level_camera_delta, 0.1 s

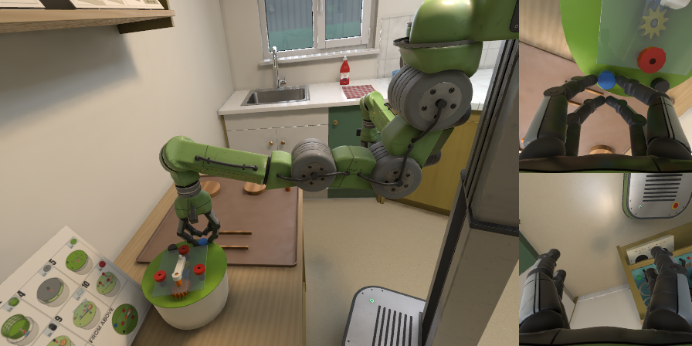R 423 612 1130, 0 100 0, -46 0 -89, 126, tips 18 -74 147, 18 74 147, -18 74 147, -18 -74 147. L -219 509 581, 0 100 0, -98 0 -22, 25, tips 18 22 146, 18 -19 146, -18 -7 147, -18 8 147. Base. Camera 647, -6 49 87, 99 12 0

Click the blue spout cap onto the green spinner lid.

R500500500i500500500m500500500r500500500 L500500500500500500505t500503500i500497500m500498500r500502500 B500500500
